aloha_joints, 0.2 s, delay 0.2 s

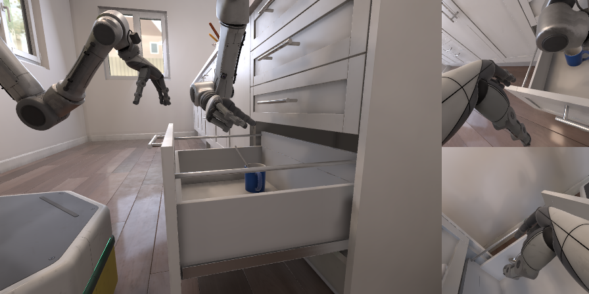R joints 79 39 -121 75 -88 106 67, 488 -396 274, 13 -87 -47, -99 -13 -5, 39, tips 12 13 134, 16 89 136, 7 47 80, -11 43 71. L joints 27 -2 -52 118 -14 -115 53, 484 -48 340, 0 0 -100, -100 0 0, 104, tips 9 10 133, 25 -112 135, 7 -113 135, -11 -113 131. Torso joints 348. Camera -10 -636 308, 83 53 -18, 54 -84 -2
[0.467, -0.042, -0.910, 2.065, -0.239, -2.010, 0.928, 1.00, 0.009, 0.010, 0.133, 0.025, -0.112, 0.135, 0.007, -0.113, 0.135, -0.011, -0.113, 0.131, 1.376, 0.677, -2.111, 1.307, -1.532, 1.843, 1.176, 0.38, 0.012, 0.013, 0.134, 0.016, 0.089, 0.136, 0.007, 0.047, 0.080, -0.011, 0.043, 0.071, 0.348]

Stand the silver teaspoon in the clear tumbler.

[0.470, -0.043, -0.909, 2.066, -0.239, -2.014, 0.927, 1.00, 0.009, 0.010, 0.133, 0.025, -0.112, 0.135, 0.007, -0.113, 0.135, -0.011, -0.113, 0.131, 1.401, 0.691, -2.107, 1.322, -1.513, 1.840, 1.152, 0.38, 0.013, 0.013, 0.134, 0.016, 0.089, 0.136, 0.007, 0.047, 0.080, -0.011, 0.043, 0.071, 0.347]
